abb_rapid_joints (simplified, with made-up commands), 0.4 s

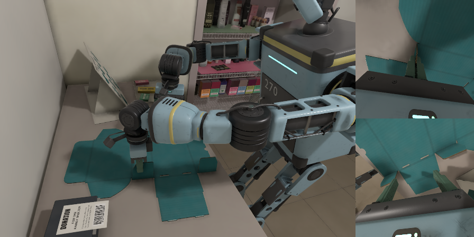R joints 92 26 -76 91 78 -99 -16, 501 -114 980, -1 -2 -100, 98 -19 0, 93. L joints 98 7 -93 39 -94 85 -145, 627 135 915, -3 6 -100, 3 -100 -6, 2. Torso joints 481. Base. Camera 619 628 1459, -18 -81 -56, -98 16 7
T_ROB_R: MoveAbsJ [92.1,25.6,-76.5,91.0,77.5,-98.5,-16.1], v10, fine, tool0;
T_ROB_R: g_MoveTo 92.7;
T_ROB_L: MoveAbsJ [97.5,6.7,-93.0,39.0,-94.2,84.7,-145.1], v10, fine, tool0;
T_ROB_L: g_MoveTo 2.4;
Set_torso [481.3];
Set_base [0.0,0.0,0.0];

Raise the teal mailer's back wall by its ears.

T_ROB_R: MoveAbsJ [93.5,22.5,-77.3,84.0,77.0,-97.5,-31.0], v80, fine, tool0;
T_ROB_R: g_MoveTo 107.1;
T_ROB_L: MoveAbsJ [99.1,17.4,-95.9,64.4,-102.6,77.0,-128.1], v300, fine, tool0;
T_ROB_L: g_MoveTo 0.0;
